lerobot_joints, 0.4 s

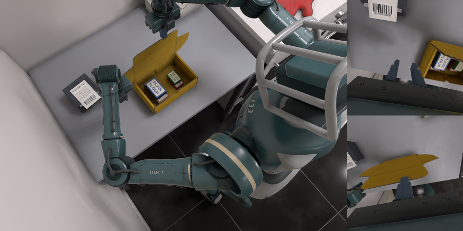R joints 102 -1 -83 55 -84 102 -119, 530 30 305, 1 0 -100, -7 -100 0, 0. L joints 64 47 -57 91 73 -104 34, 500 283 149, 0 0 -100, -6 -100 0, 32. Torso joints 423. Base. Camera 61 410 1121, 25 -23 -94, -67 -74 1
{"right_j1.pos": 102.2, "right_j2.pos": -0.9, "right_j3.pos": -83.2, "right_j4.pos": 54.5, "right_j5.pos": -83.9, "right_j6.pos": 102.1, "right_j7.pos": -119.0, "right_grip.pos": 0, "left_j1.pos": 64.4, "left_j2.pos": 47.1, "left_j3.pos": -56.7, "left_j4.pos": 91.3, "left_j5.pos": 73.0, "left_j6.pos": -103.9, "left_j7.pos": 33.7, "left_grip.pos": 29, "t1.pos": 423.3, "forward.pos": 0.0, "left.pos": 0.0, "turn_left.pos": 0.0}

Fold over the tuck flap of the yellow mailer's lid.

{"right_j1.pos": 100.0, "right_j2.pos": 2.5, "right_j3.pos": -83.4, "right_j4.pos": 65.3, "right_j5.pos": -83.6, "right_j6.pos": 100.5, "right_j7.pos": -111.9, "right_grip.pos": 0, "left_j1.pos": 64.5, "left_j2.pos": 46.8, "left_j3.pos": -56.8, "left_j4.pos": 90.8, "left_j5.pos": 72.9, "left_j6.pos": -103.9, "left_j7.pos": 33.4, "left_grip.pos": 29, "t1.pos": 423.0, "forward.pos": -0.1, "left.pos": 0.0, "turn_left.pos": 0.0}
